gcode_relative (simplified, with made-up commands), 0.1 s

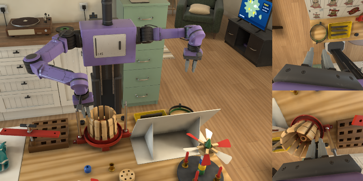R 536 -188 198, -8 9 -99, -2 -100 -9, 11. L 419 409 333, 0 -1 -100, -28 -96 1, 28. Base. Camera 1557 -207 1019, -80 22 -56, 24 97 3

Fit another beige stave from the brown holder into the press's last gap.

T1 G91 G1 X-3.7 Y2.9 Z-0.4 A-0.9 B-1.0 C0.0 S0.0
